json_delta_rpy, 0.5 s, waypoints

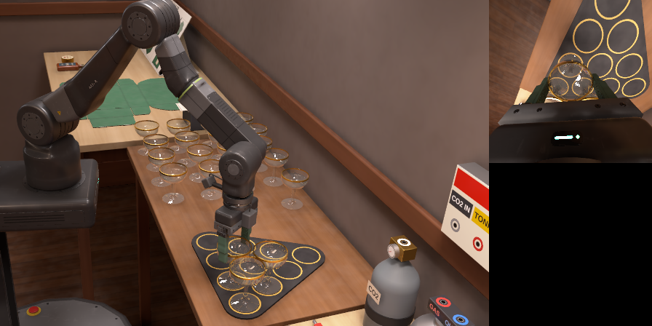R 505 -366 102, 0 0 -100, 68 73 0, 82. Base. Camera 288 -1489 908, 18 87 -45, 98 -17 6

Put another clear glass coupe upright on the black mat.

{"arm": {"position": {"x": 0.1, "y": -0.2, "z": 7.3}, "grip": 0.87}}
